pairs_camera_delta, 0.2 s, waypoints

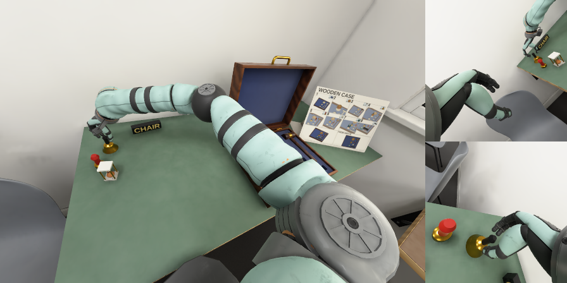R -409 -17 537, -16 69 71, -93 -35 13, 36, tips 13 15 105, 18 64 105, 4 64 105. L -482 111 124, -24 48 84, 28 87 -41, 49, tips 12 -8 105, 18 -70 105, 3 -70 105. Base. Head -41 35. Camera 504, 16 -69 -71

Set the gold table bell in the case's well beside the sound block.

R: position x=-1 y=+5 z=+5 rotation rx=+0.1 ry=+0.0 rz=+0.0 grip=+1 thumb thumb_x=+0 thumb_y=+0 thumb_z=+0 middle middle_x=+0 middle_y=+0 middle_z=+0 | L: position x=+0 y=+0 z=+0 grip=-1 thumb thumb_x=+0 thumb_y=+1 thumb_z=+0 index index_x=+0 index_y=+0 index_z=+0 middle middle_x=+0 middle_y=+0 middle_z=+0
